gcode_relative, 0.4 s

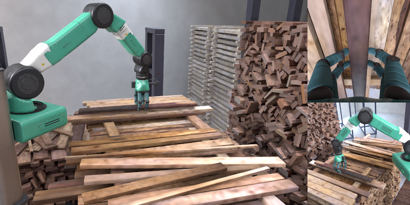R 588 -170 99, 4 4 -100, -70 -71 -6, 42, tips 18 -29 146, 18 29 146, -18 28 146, -18 -29 146. Camera -522 -881 542, 83 47 -31, 50 -86 2

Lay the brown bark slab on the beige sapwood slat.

G91 G1 X-8.0 Y-13.1 Z-15.9 A0.0 B0.0 C0.0 S27.0
